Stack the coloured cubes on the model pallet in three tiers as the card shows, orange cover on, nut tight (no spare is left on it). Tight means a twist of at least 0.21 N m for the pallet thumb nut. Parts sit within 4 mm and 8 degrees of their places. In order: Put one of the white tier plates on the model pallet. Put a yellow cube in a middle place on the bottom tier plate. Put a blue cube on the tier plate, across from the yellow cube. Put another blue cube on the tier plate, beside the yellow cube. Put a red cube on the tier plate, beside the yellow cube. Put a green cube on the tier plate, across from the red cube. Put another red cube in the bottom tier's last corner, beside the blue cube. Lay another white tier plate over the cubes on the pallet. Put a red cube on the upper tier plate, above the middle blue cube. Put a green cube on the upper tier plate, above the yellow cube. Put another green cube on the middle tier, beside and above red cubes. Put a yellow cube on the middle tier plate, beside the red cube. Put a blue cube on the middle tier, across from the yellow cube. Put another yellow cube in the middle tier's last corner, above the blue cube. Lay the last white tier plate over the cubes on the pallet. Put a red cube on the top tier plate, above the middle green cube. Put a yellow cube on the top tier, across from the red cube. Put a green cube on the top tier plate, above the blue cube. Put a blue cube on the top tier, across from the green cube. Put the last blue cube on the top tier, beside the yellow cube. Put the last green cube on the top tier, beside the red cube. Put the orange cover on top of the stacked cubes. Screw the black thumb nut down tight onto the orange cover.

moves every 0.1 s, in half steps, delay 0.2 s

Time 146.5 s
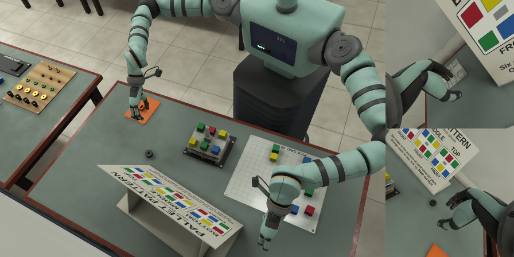C555 R429712418513599494459500409038t512513605i518564605m503564605e438667517 L526723305499600501537499593038t513486604i517436605m504436605e607668347

hold
hold
L502496502
hold
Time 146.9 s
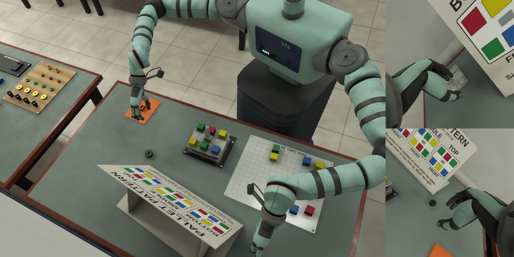C555 R429712418513599494455500410038t512513605i518564605m503564605e443666516 L522722302500600501540499591038t513486604i517436605m504436605e605668339

hold
hold
hold
hold
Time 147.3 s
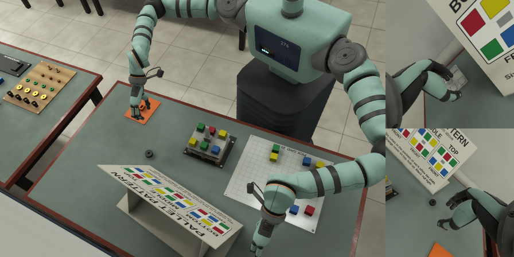C555 R429712418513599494456500410038t512513605i518564605m503564605e443667516 L522722302500600501540499592038t513486604i517436605m504436605e605668339

L503502486
L505510466
L507518446
L511524431
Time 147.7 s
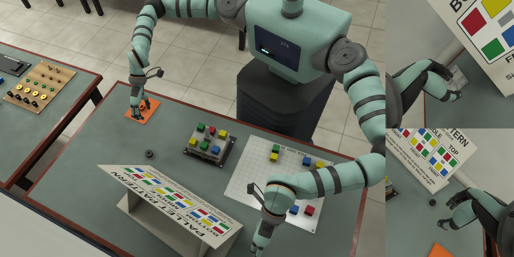C555 R429712418513599493456500410038t512513605i518564605m503564605e443666516 L522723300500600501540499592038t513486604i517436605m504436605e605669340

L511530427
L509532429498500500500
L508532441
L506530456
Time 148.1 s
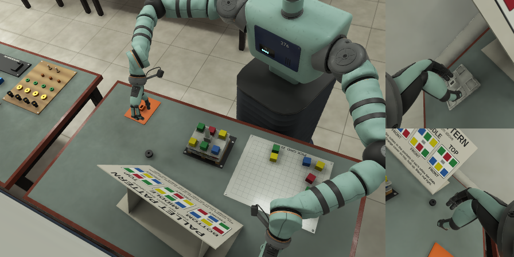C555 R429712418513599494456500410038t512513605i518564605m503564605e443666516 L524729286500600502540498591038t513486604i517436605m504436605e600673340

L505526472
L505520486
L504510496
hold
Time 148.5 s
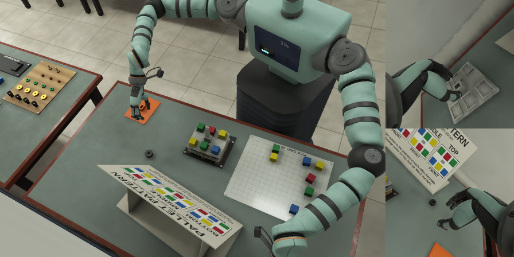C555 R429712418513599494456500410038t512513605i518564605m503564605e443666516 L525736275500600502540499591038t513486604i517436605m504436605e593678341

L500498504498500500500
hold
L502496502
hold
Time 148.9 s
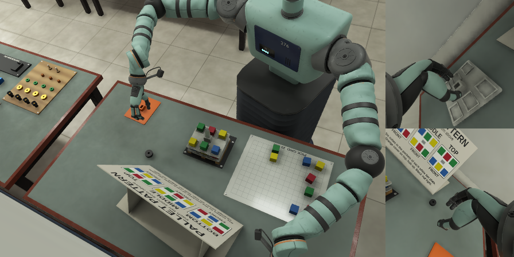C555 R429712418513599493456500410038t512513605i518564605m503564605e443666516 L525738274500600500540499591038t513486604i517436605m504436605e593679341

hold
L502510500t500494500i500505500m500505500
L502522498t500489500i500511500m500510500
L502522500t500488500i500512500m500511500
L502516502t500495500i500506500m500505500
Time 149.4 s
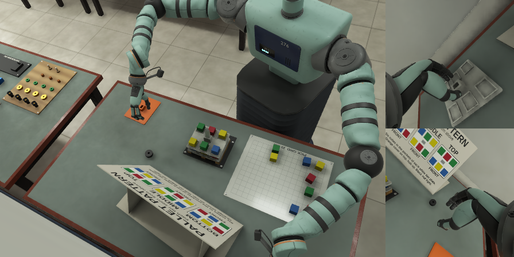C555 R429712418513599493456500410038t512513605i518564605m503564605e443666516 L525740274500600500540500591033t513483604i517438605m504438605e592679341

L502508502t501490497i500506498m500503499
Lt503476490i500515494m500506497
Lt505464480i499524488m500512494
Lt505464479i499525487m500513494
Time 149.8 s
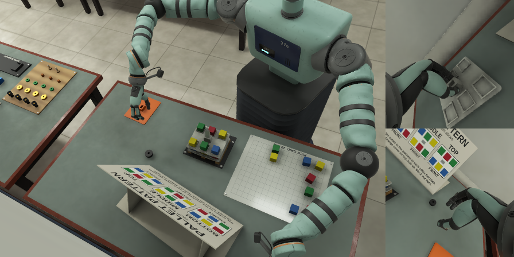C555 R429712418513599493456500410038t512513605i518564605m503564605e443666516 L525744274500600500540500591016t513474604i517447605m504446604e591682342

Lt505464479i498526487m501514495
hold
hold
Lt505466481i499525488m500512494
L502492502t504468483i499523490m500511495
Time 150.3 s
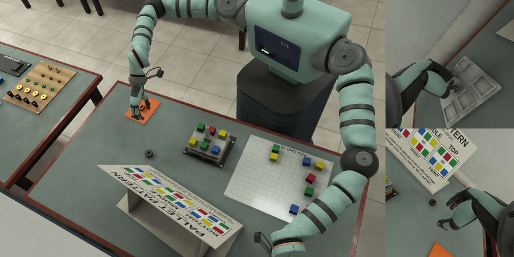C555 R429712418513599493456500410038t512513605i518564605m503564605e443666516 L525744274500600500540500591013t513472603i518447605m504447604e591682342

L502486504t504470484i499521490
L502470504t503471486i500520491m500510496
L503452506500502502500t503473487m500509496
L508426517500504502500t503474488i502519492
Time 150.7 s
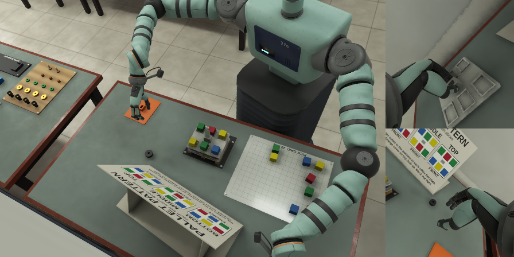C555 R429712418513599494456500410038t512513605i518564605m503564605e443666516 L525743274500600500540500591013t513472603i515447605m504447604e591681342

L515408528500506500500t502474488m501507497e543450490
L524404545500508500500
L530412559502508500500i499518492
L535424570502508498500t502475489i498518493
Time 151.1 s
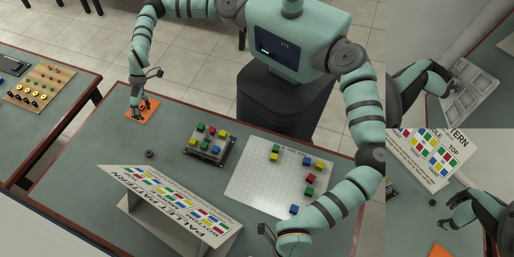C555 R429712418513599494456500410038t512513605i518564605m503564605e443666516 L527728277499600499543501590013t514473604i518447605m504447604e599673340

L536434580502508498500m499509496
L527446589502508500500
L514458598502508500500
L495472604502508498500
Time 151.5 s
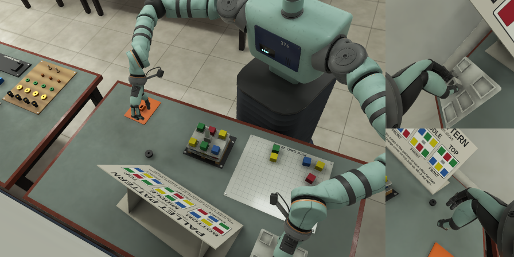C555 R429712418513599493456500410038t512513605i518564605m503564605e443666516 L534711292500600499548501588013t512473603i518447605m504446605e615662341

L481482605502508498500
L469490603504508500500
L459496602504506500500
L454502602502508498500t504476490i499517493
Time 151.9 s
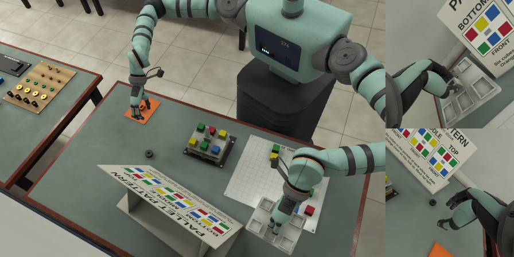C555 R429712418513599493456500410038t512513605i518564605m503564605e443667516 L534705314500600499553501585013t512473604i518448605m503447604e621657343

L452506600500508500500e437508488
L450508595500508500500e429512489
L448508593502508500500
L449510585502508500500
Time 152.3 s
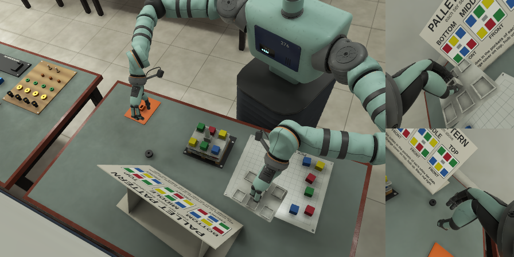C555 R429712418513599494456500410038t512513605i518564605m503564605e443666516 L524706336500600499558501581013t512473604i518448605m503447604e611658340

L454508574502506500500t503475489
L466506555502504500500
L480504536500504500500
L492498519t504474488i499518492
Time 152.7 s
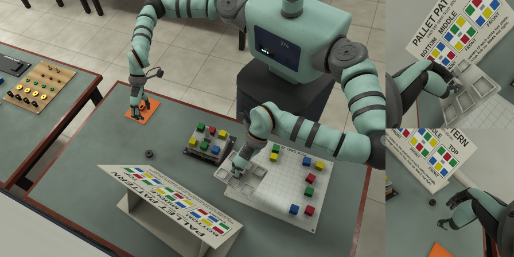C555 R429712418513599494456500410038t512513605i518564605m503564605e443667516 L512709355500600500562500578013t513473604i518448605m503447604e594662339

hold
L502498500
hold
Lt503473487i501519491
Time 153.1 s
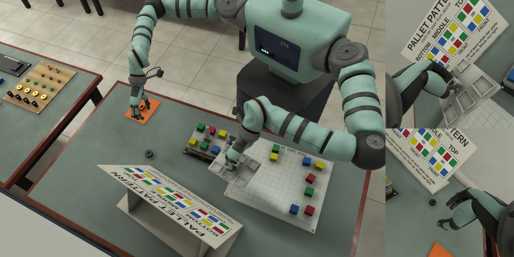C555 R429712418513599493456500410038t512513605i518564605m503564605e443667516 L509710360500600500564500577013t513473604i516448605m503447604e589663340

B498493506
B495481517
Lt502471486i504522491m501508497 B491469529
Lt502470485i504523490m501509496 B488458538
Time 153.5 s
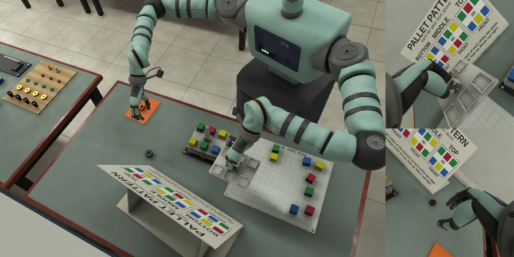C555 R429712418513599494456500410038t512513605i518564605m503564605e442667516 L510710359500600500563500578013t514473603i513447604m503448604e590663341

B487450545
B486445551
Lt501471485i501522490 B485442553
B486444551
